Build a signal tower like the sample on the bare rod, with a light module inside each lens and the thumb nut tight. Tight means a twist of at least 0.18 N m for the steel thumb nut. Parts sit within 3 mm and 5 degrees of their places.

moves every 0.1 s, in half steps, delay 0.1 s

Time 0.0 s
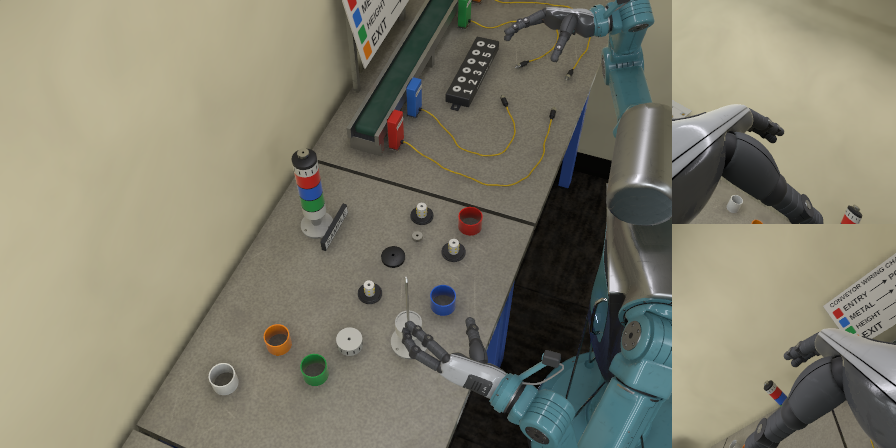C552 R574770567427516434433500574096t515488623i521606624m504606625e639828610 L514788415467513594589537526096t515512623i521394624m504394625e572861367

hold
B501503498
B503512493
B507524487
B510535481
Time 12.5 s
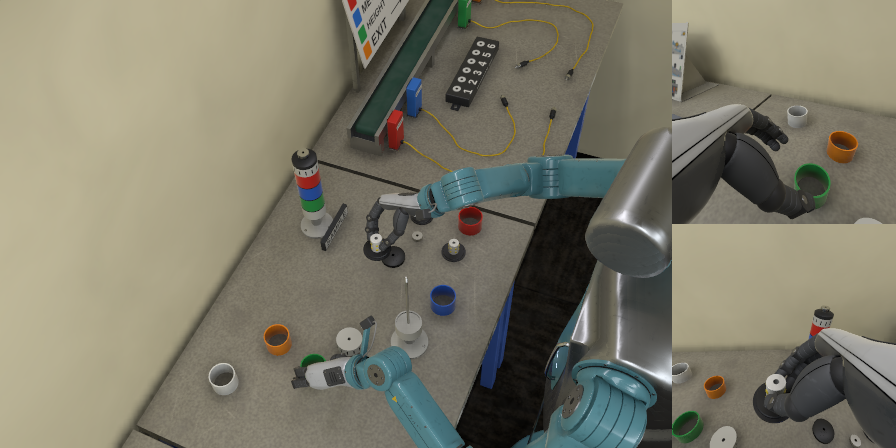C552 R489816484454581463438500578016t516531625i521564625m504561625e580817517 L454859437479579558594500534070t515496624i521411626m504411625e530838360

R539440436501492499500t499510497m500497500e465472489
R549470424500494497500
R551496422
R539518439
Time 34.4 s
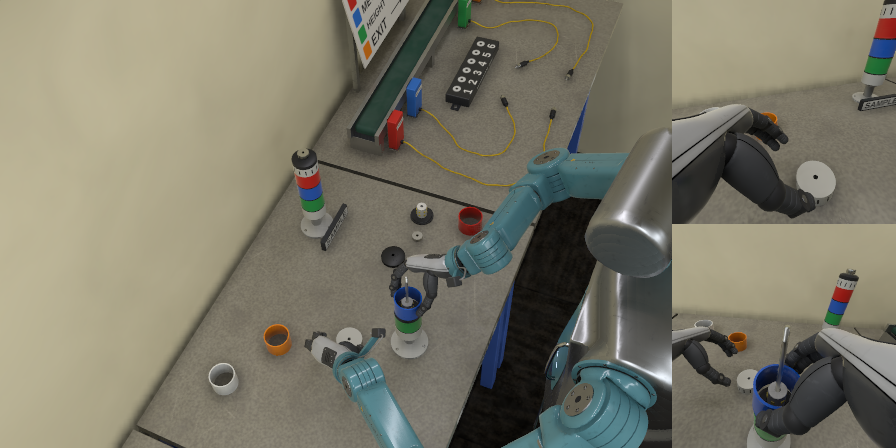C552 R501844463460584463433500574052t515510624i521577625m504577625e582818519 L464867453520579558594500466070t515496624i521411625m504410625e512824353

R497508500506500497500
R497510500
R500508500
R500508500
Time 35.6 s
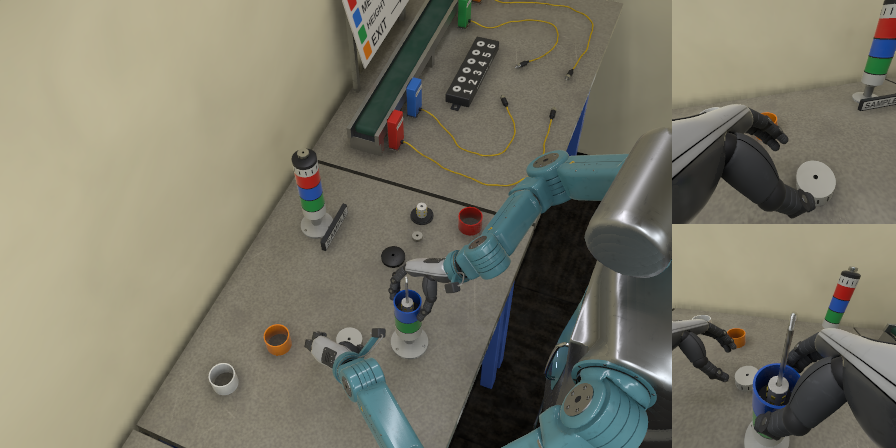C552 R501847463461585466433499574058t515507624i521580625m504580626e582819518 L464867453520579558594500466070t515496624i521411625m504410625e512824353

Rt500499500
hold
Rt500502500
Ri500501500
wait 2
R512488510t500501500m500499500
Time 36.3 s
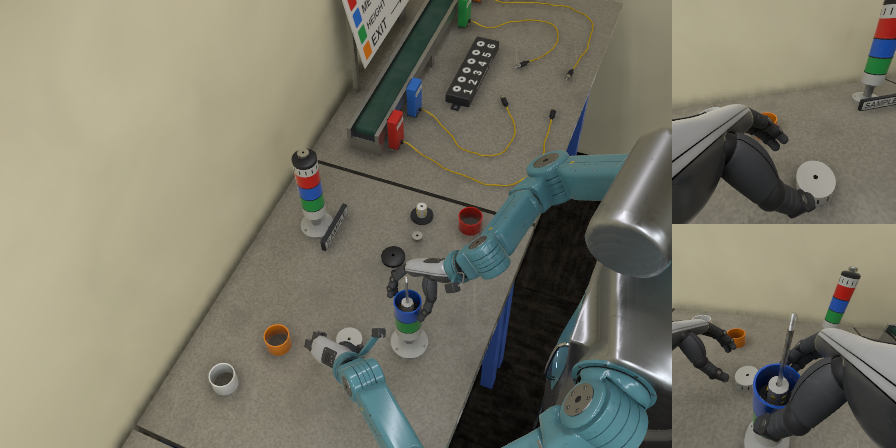C552 R501847463461585466433499574067t515505624i521587625m504588626e582819518 L464867453520579558594500466070t515496624i521411625m504410625e512824353

R525478523t500504500i500497500m500497500
R537470542500504500500t500509500i500491500m500492500e533482541
R545474559500508500500t500513500i500488500m500488500e545478551
R540492580499516501500t500512500i500489500m500488500
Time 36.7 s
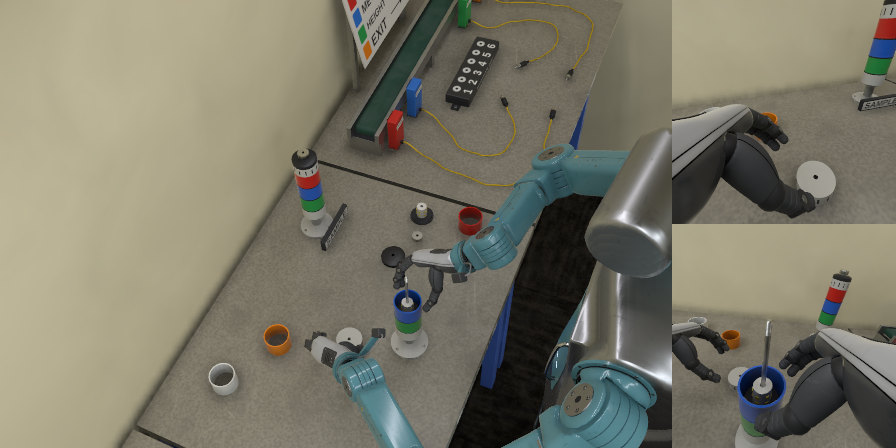C552 R506843468460585466434499575060t515509624i521584625m504585626e586817522 L464867453520579558594500466070t515496624i521411625m504410625e512823353

R530518593499522501500t500504500i500498500m500499500
R522530600500526503500t500499500i500499500m500498500
R521532601500526503500t500502500i500498500m500498500e564490530
R522532600497528503500t500502500i500496500e559486527
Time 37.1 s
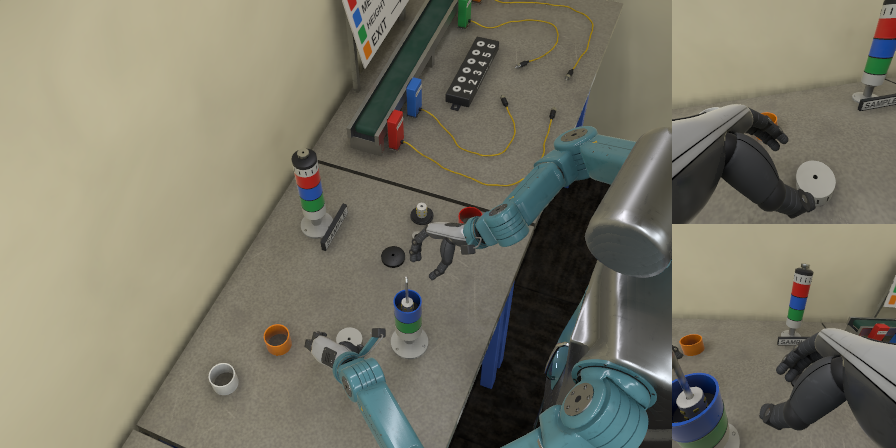C552 R512845487454584472446499584044t515518624i521576625m504577626e599815531 L464867453520579558594500466070t515496624i521411625m504410625e512824353

R521530598498528504500t500501500i500498500e554486523
R521532598500528503500t500501500i500499500m500499500
R522532600500528503500t500505499i500497499m500497499
R522532600499528501500t500501500i500499500m500499500
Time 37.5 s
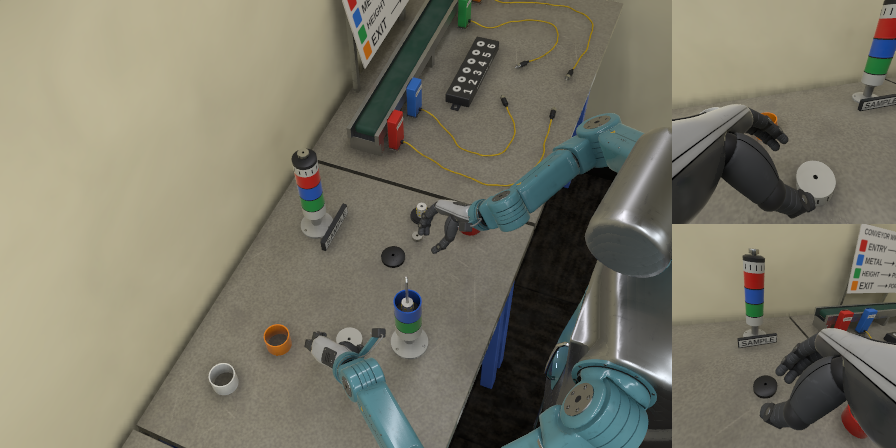C552 R517851508447583481464499593039t515519624i521573625m504573626e611812536 L464867453520579558594500466070t515496624i521411625m504410625e512823353

R521532598499526501500i500501500e535486511
R521532598498526504500m500501500e528486509
R521530598498528504500i500501500e524488508
R520528594500526503500
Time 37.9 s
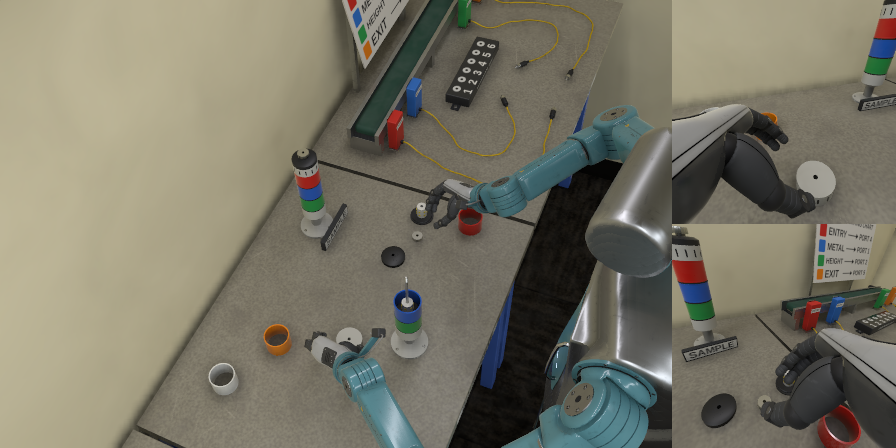C552 R521858530443581490482500598037t515521624i521573625m504572625e619810538 L464867453520579558594500466070t515496624i521411625m504410625e512823353

R517524583500524503500
R514520561501518501500
R509514541500512500500
R504508521500506500500
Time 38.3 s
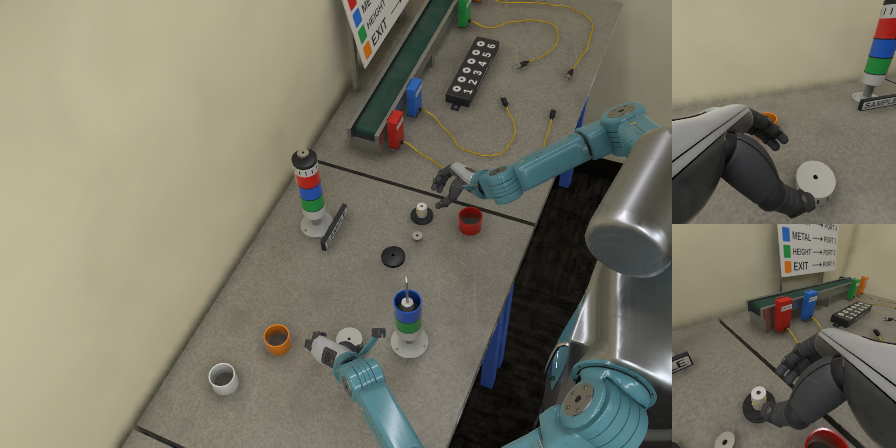C552 R525863548440580500499500600037t515521624i521573625m504573625e623809539 L464867453520579558594500466070t515496624i521411625m504410625e512824353

R501502507
hold
hold
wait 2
R499500499
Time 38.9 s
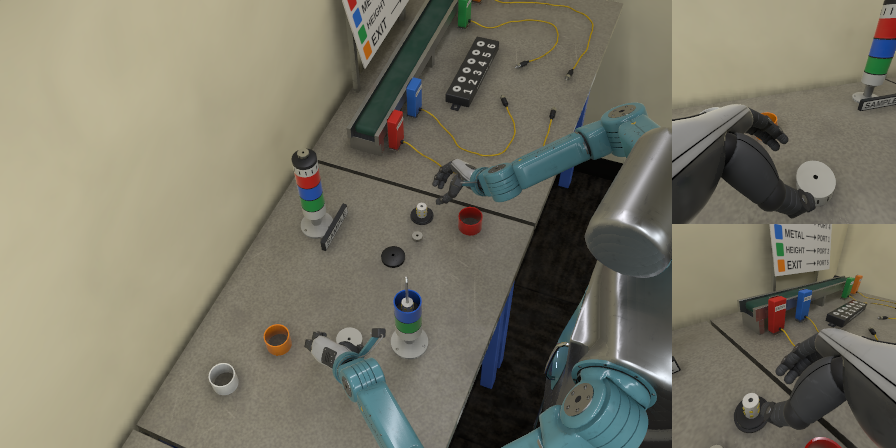C552 R525864551440580501502500600037t515521624i521573625m504573625e623809539 L464867453520579558594500466070t515496624i521411625m504410625e512824353

hold
hold
hold
R494510500
R486524500
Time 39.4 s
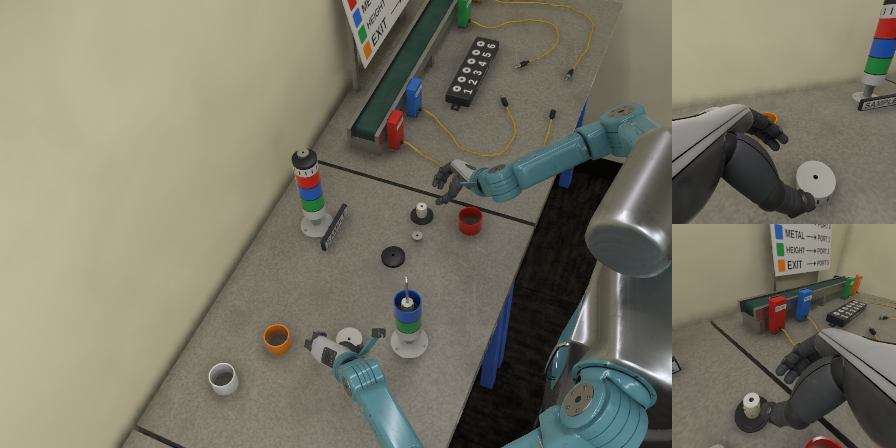C552 R525864550440580501502500600037t515521624i521573625m504573625e622809539 L464867453520579558594500466070t515496624i521411625m504410625e512824353

R475538499
R469544499
R470546500e465522483
R473542501t500503500i500498500m500498500
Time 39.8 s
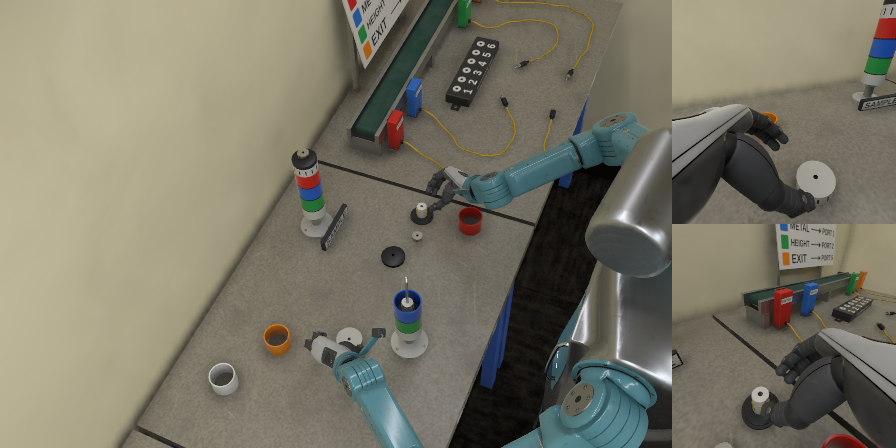C552 R520871550441580501502500600037t515521624i521573625m504573625e618814536 L464867453520579557594500466070t515496624i521411625m504410625e512824353

R479532501t500505500i500496500m500495500
R486522500i500496500
R494510500t500504500i500496500m500495500
R497504500t500504500i500496500m500495500
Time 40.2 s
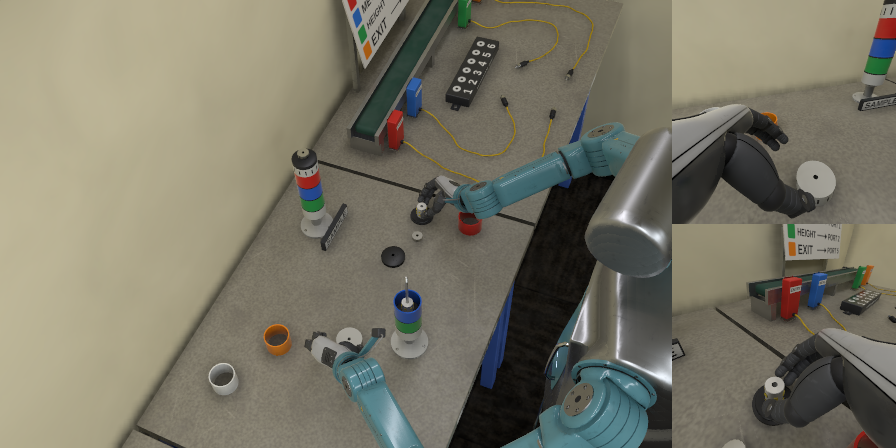C552 R516879550440580501502500600030t515525624i521570625m504569625e612817533 L464867453520579557594500466070t515496624i521411625m504410625e512824353

Ri500496500m500495500
R500500500t500504500i500496500m500495500
Rt500504500i500495500m500495500
Rt500501500m500498500
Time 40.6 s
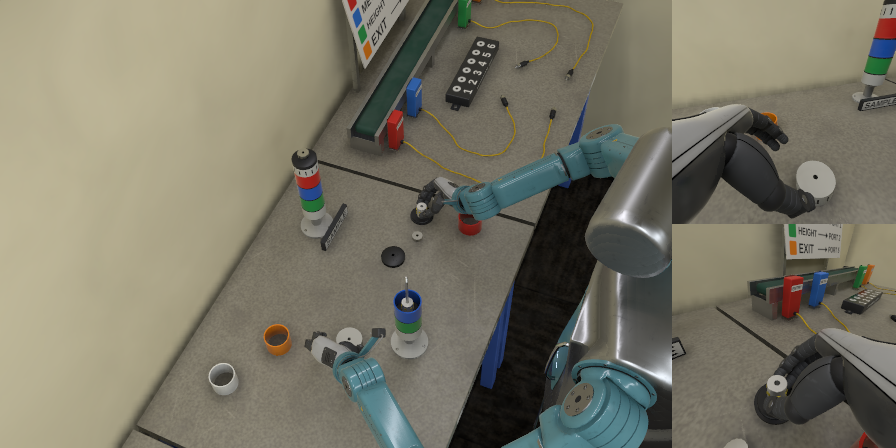C552 R515879550440580501502500600021t515528624i521565625m504563625e612818532 L464867453520579558594500466070t515496624i521411625m504410625e512823353

Ri500499500
Rt500505499i500498499m500499499
Rt501510498i499496499m500498499
R500490500t501512497i499495498m500497499
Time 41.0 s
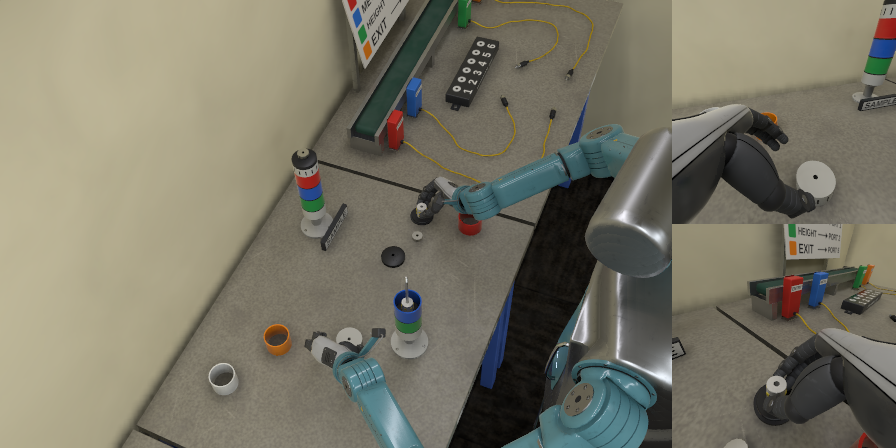C552 R515879550440580501502500600019t515528625i521563625m504562625e612818532 L464867453520579558594500466070t515496624i521411625m504410625e512823353

R500470500i499494498
R497446491500498500500i500493498m500495498
R495424477500492500500t500507499i500495499m500496499
R493414457500486500500e508466523
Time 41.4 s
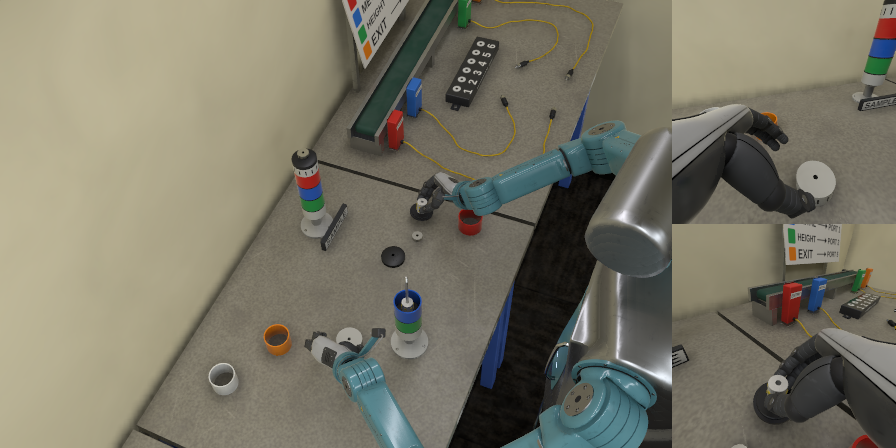C552 R515873550440580501502500600017t516530624i521563625m504562626e613816534 L464867453520579558594500466070t515496624i521411625m504410625e512823353

R489416439499480499500t500508498i500494499m500496499
R487422427500476497500t500510497i500494498
R488422423501474499500t500511497i500493498m500495498
R487422422501474499500
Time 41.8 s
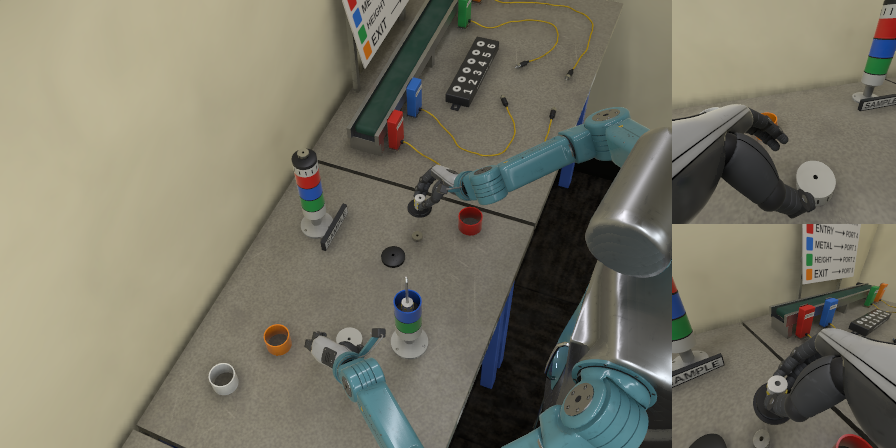C552 R513855538441581493488500599017t516530625i521563625m504562626e614810538 L464867453520579558594500466070t515496624i521411625m504410625e512823353

R487424422500474497500i499494498e478478509
R484424422499472499500e471476508
R485424423499472499500e469478505
R487422422499474499500t500509498i500495499m501496499e462482500
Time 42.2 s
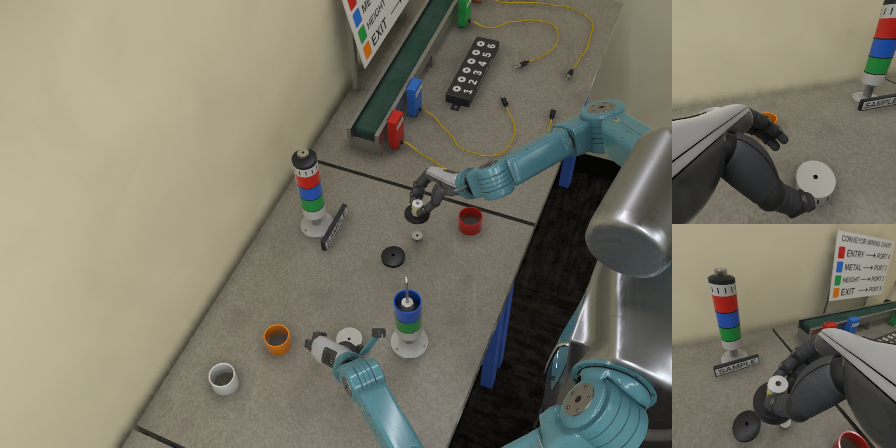C552 R511839521445581483469499595017t515530625i521562625m503561626e609806540 L464867453520579558594500466070t515496624i521411625m504410625e512824353

R486422420500474497500t500508498i500496499e453480497
R484424422501474499500t500507498e448478494
R485424423501474499500m500496498
R486426420499474499500
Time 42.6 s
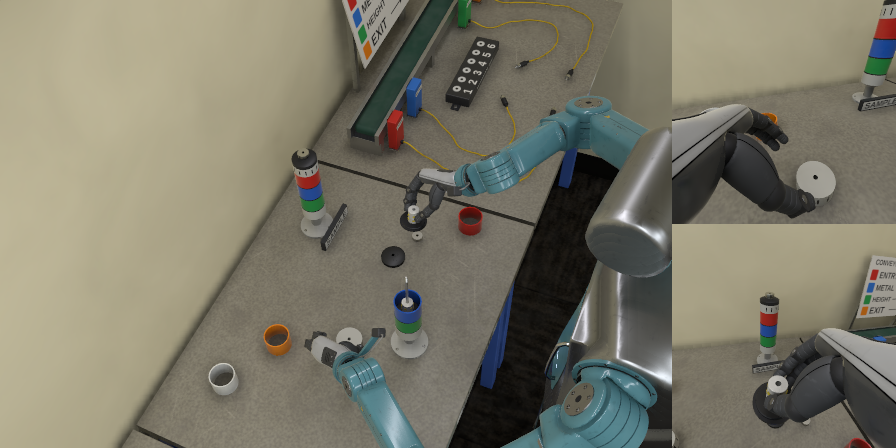C552 R508822504450582473452499588017t515530625i521563625m504562626e600801539 L464867453520579558594500466070t515496624i521411625m504410625e512823353

R486428417499474499500
R484440410500478500500
R483460400500484500500e421484459
R483484398499490499500e420490449
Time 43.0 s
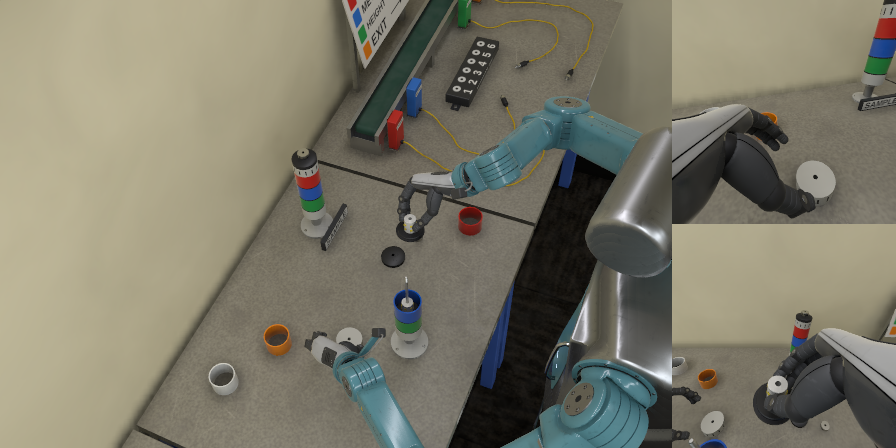C552 R505808485456583465437499577017t515529624i521562625m504561625e586797535 L464867453520579557594500466070t515496624i521411625m504410625e512823353

R485504402t500509498e427500443
R488518423t500510497i500495498
R493526454t500511497
R498526480i500494498
